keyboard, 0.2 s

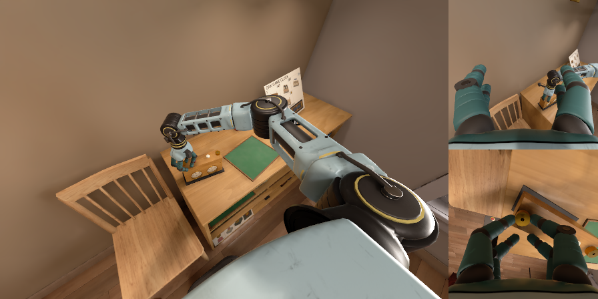R -168 542 387, 0 100 0, 61 0 80, 20, tips 18 -19 131, 19 17 131, -19 14 130, -19 -14 130. L -375 112 132, 7 14 99, 100 1 -7, 112, tips 19 66 131, 19 -66 131, -19 -66 131, -19 66 131. Base. Head -33 48. Camera 673, 0 75 66, 100 0 0

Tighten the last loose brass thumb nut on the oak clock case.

R> a7 s5 e23 x16 thumb 0 4 -1 index 0 -5 -2 middle 0 -5 -2 ring 0 5 -2
